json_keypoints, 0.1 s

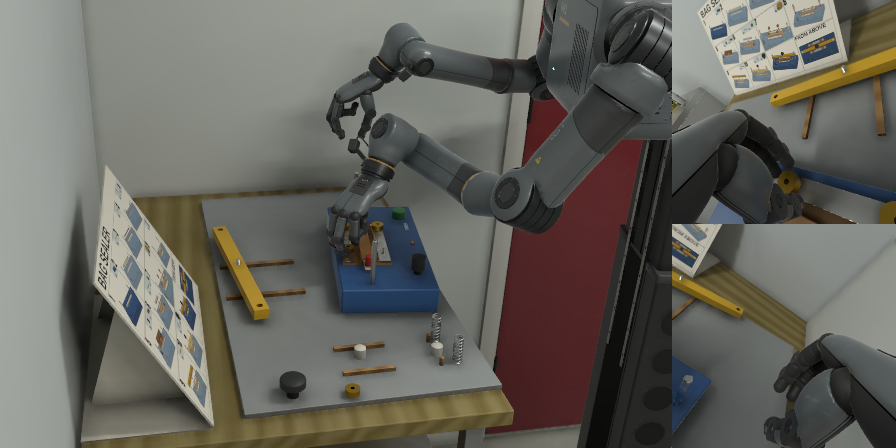R 480 -331 208, 0 -1 -100, 100 -1 0, 27, tips 17 25 123, 25 68 124, 6 69 124, -13 40 66. L 496 -28 92, -1 -1 -100, -65 -76 1, 27, tips 17 -25 124, 26 -69 125, 6 -69 125, -13 -40 67. Base. Camera 591 1430 840, -4 -90 -44, -100 3 3
{"right": {"points": [479.1, -330.6, 328.2, 456.1, -331.2, 208.2, 503.0, -331.4, 208.3], "thumb": [17.3, 25.2, 123.0], "index": [25.5, 68.5, 124.3], "middle": [5.6, 68.6, 124.2], "ring": [-13.1, 40.2, 66.2]}, "left": {"points": [496.4, -26.9, 211.7, 480.3, -45.6, 91.9, 511.1, -9.5, 91.5], "thumb": [16.9, -24.8, 123.9], "index": [25.5, -68.8, 124.8], "middle": [5.6, -68.7, 124.7], "ring": [-13.1, -39.9, 66.6]}, "base": [0.0, 0.0, 0.000]}

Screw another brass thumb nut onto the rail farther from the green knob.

{"right": {"points": [478.9, -329.7, 328.6, 455.9, -330.3, 208.5, 502.9, -330.5, 208.7], "thumb": [17.2, 25.0, 123.0], "index": [25.2, 69.4, 124.3], "middle": [5.6, 68.8, 124.3], "ring": [-13.3, 40.2, 66.3]}, "left": {"points": [495.3, -25.8, 211.5, 479.6, -44.7, 91.6, 509.9, -8.3, 91.3], "thumb": [16.9, -24.9, 123.9], "index": [25.2, -68.4, 124.8], "middle": [5.6, -67.9, 124.9], "ring": [-13.3, -39.9, 66.0]}}
